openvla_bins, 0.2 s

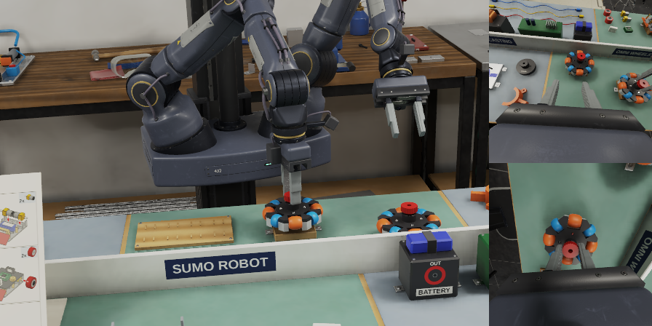R 96 64 1555, 6 93 36, 30 33 -90, 31. L 341 -68 1595, 8 88 -47, -100 7 -4, 45. Base. Camera 717, -5 -93 -37

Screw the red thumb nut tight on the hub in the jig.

128 128 128 128 128 128 96 128 128 128 128 128 128 103 128 128 128
